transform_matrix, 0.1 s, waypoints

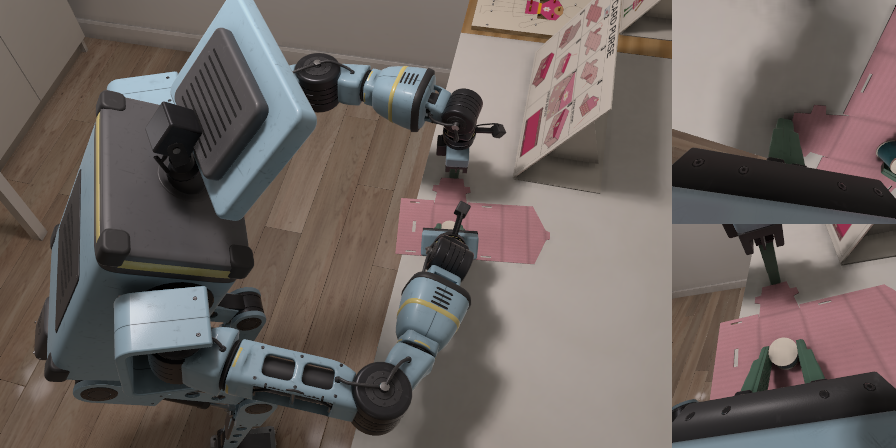R 622 3 802, 25 72 -65, 94 -33 0, 35. L 678 154 796, 0 3 -100, -32 -95 -2, 0. Base. Camera 322 -755 2050, 4 56 -83, 98 -19 -8
right matrix: 0.210 0.945 0.251 0.622 0.616 -0.327 0.716 0.003 0.759 0.004 -0.651 0.802; gripper: 0.035
left matrix: 0.946 -0.325 -0.005 0.678 -0.324 -0.946 0.027 0.154 -0.013 -0.024 -1.000 0.796; gripper: 0.000
base: 0.000 0.000 0.000

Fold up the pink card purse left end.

right matrix: 0.222 0.941 0.256 0.622 0.621 -0.339 0.707 0.003 0.752 0.002 -0.660 0.792; gripper: 0.000
left matrix: 0.944 -0.329 0.007 0.678 -0.329 -0.944 0.016 0.148 0.001 -0.017 -1.000 0.806
